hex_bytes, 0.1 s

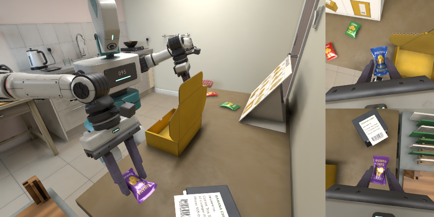R -102 349 279, 24 95 -19, -62 0 -79, 48. L 126 311 760, 28 96 -5, -25 3 -97, 44. Camera 451, -3 45 89, 100 7 0

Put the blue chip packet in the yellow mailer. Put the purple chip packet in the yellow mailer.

7F17E57E07F37F680AA0C7AE94C7FC7AE80B8D5A1B
